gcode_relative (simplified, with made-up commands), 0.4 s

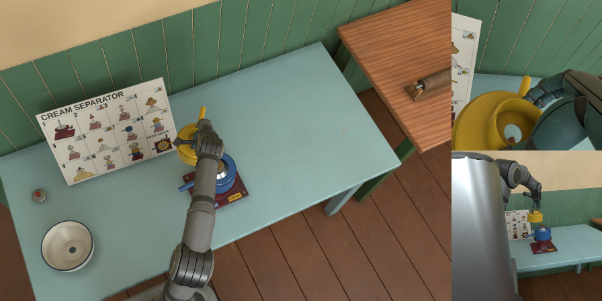R 504 -286 1013, 20 23 -95, 75 -66 0, 54, tips 13 3 105, 18 70 105, 3 70 105. Base. Camera -70 -46 2266, 36 -22 -91, -42 -91 5

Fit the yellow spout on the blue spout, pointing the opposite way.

G91 G1 X-13.0 Y-16.6 Z0.8 A0.2 B0.1 C-16.2 S39.7
